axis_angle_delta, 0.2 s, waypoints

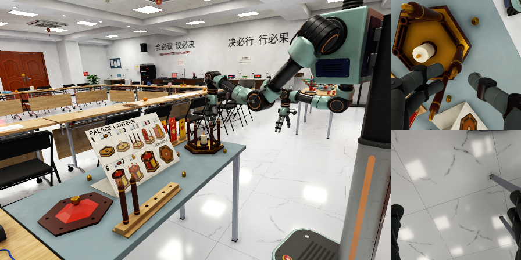R 453 -320 829, 0 0 -100, 0 100 0, 126, tips 0 -75 146, 12 74 147, -12 74 147. L 614 211 960, 9 -2 -100, -93 35 -9, 30, tips 0 24 145, 12 -23 146, -12 -23 147. Base. Camera -262 1065 1249, 74 -62 -28, -65 -76 -3

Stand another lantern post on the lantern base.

right position: 0.0 0.1 0.0; rotation: -0.48 -0.87 -0.07 0.1
left position: -0.2 1.3 1.3; rotation: 0.23 0.97 0.01 0.6; gripper: 3.0; thumb: 0.0 0.0 0.0; index: 0.0 0.0 0.0; middle: 0.0 0.0 0.0
base: 0.1 0.0 0.0
